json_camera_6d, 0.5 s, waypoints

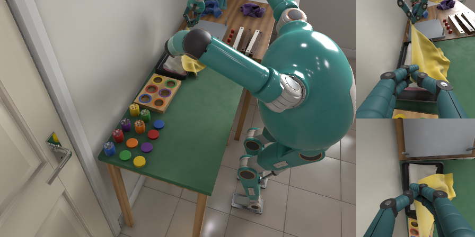R 60 -495 1523, -26 56 79, 91 41 0, 0, tips 0 -1 144, 12 -4 144, -12 2 147. L 4 -334 1416, 10 -19 98, 91 41 -2, 0, tips 0 -2 140, 12 -2 145, -12 -3 146. Base. Camera 1009, 1 -65 -76
{"right": {"position": [0.060, -0.495, 1.523], "rotation": [0.320, -0.717, 0.619, 0.912, 0.409, 0.002], "gripper": 0.000, "thumb": [0.000, -0.001, 0.144], "index": [0.012, -0.004, 0.144], "middle": [-0.012, 0.002, 0.147]}, "left": {"position": [0.004, -0.334, 1.416], "rotation": [0.399, -0.892, -0.213, 0.911, 0.412, -0.017], "gripper": 0.000, "thumb": [0.000, -0.002, 0.140], "index": [0.012, -0.002, 0.145], "middle": [-0.012, -0.003, 0.146]}, "base": [0.000, 0.000, 0.000]}

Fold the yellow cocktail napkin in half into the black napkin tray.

{"right": {"position": [0.020, -0.500, 1.540], "rotation": [0.322, -0.718, 0.617, 0.911, 0.412, 0.004], "gripper": 0.000, "thumb": [0.000, 0.028, 0.123], "index": [0.012, -0.023, 0.131], "middle": [-0.012, -0.024, 0.130]}, "left": {"position": [-0.041, -0.339, 1.433], "rotation": [0.398, -0.893, -0.209, 0.912, 0.410, -0.017], "gripper": 0.000, "thumb": [0.000, -0.023, 0.125], "index": [0.012, 0.019, 0.133], "middle": [-0.012, 0.019, 0.132]}, "base": [0.000, 0.000, 0.000]}
